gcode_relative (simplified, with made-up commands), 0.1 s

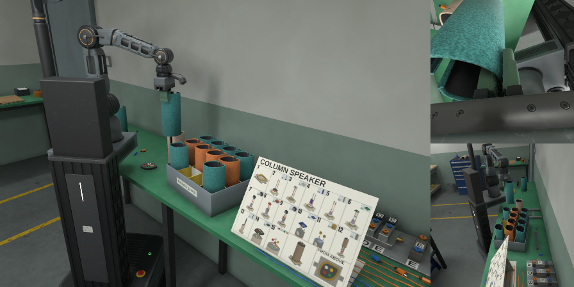R 36 -313 410, 1 1 -100, -97 22 0, 7. Base. Camera -1253 -691 707, 93 10 -36, 12 -99 2

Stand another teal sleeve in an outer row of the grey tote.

G91 G1 X-13.1 Y-6.9 Z-0.2 A0.0 B0.0 C0.0 S0.0
